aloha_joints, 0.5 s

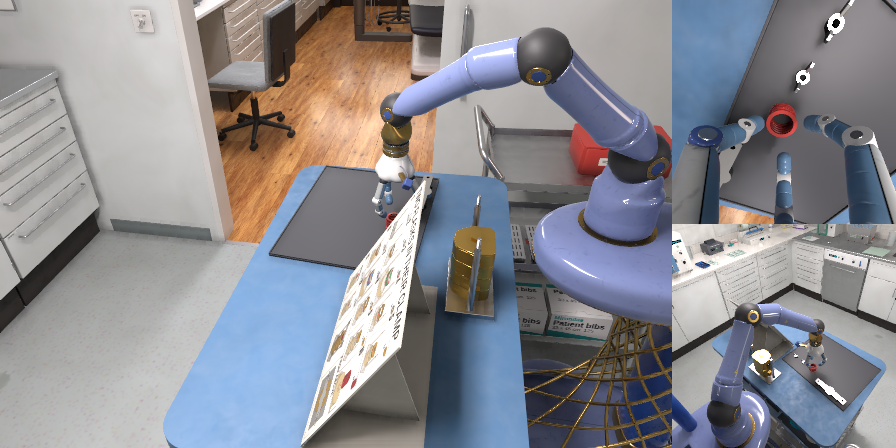R joints -27 44 -43 95 35 55 -23, 556 -22 66, 1 0 -100, 100 -9 1, 52, tips 0 -34 147, 29 17 147, -29 17 147. Torso joints 570. Base. Camera 437 1065 779, 19 -80 -57, -98 -21 -4
[-0.478, 0.761, -0.750, 1.660, 0.611, 0.962, -0.399, 0.36, 0.000, -0.034, 0.147, 0.029, 0.017, 0.147, -0.029, 0.017, 0.147, 0.570, 0.000, 0.000, 0.000]

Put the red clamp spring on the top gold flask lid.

[-0.425, 0.794, -0.663, 1.689, 0.612, 0.871, -0.579, 0.36, 0.000, -0.032, 0.147, 0.028, 0.017, 0.147, -0.028, 0.016, 0.147, 0.570, 0.000, 0.000, 0.000]
